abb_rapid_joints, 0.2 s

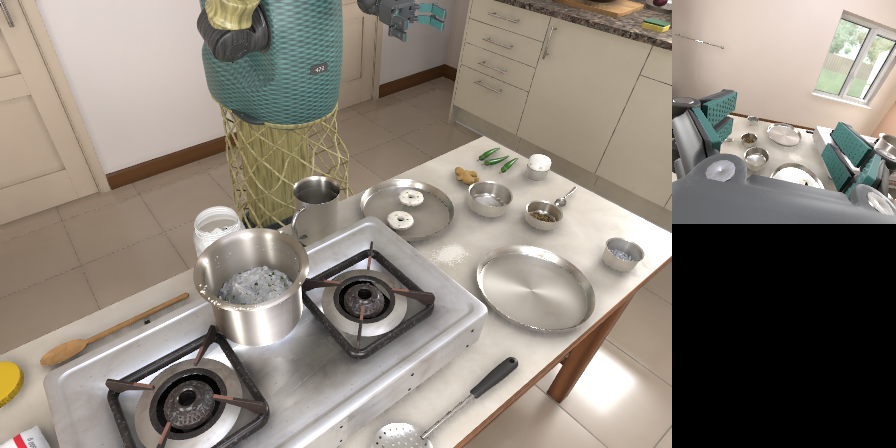R joints 151 -5 71 139 64 100 149, 480 138 413, 100 -6 -7, -6 -100 -4, 112. Torso joints 583. Camera 1306 -749 785, -61 45 -65, 59 81 0
MoveAbsJ [150.9,-5.2,70.9,139.0,64.3,100.4,149.5], vmax, fine, tool0;
g_MoveTo 111.9;
Set_torso [583.4];

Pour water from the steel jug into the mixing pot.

MoveAbsJ [151.3,-4.7,71.3,138.8,64.6,100.1,148.6], vmax, fine, tool0;
g_MoveTo 112.0;
Set_torso [557.2];
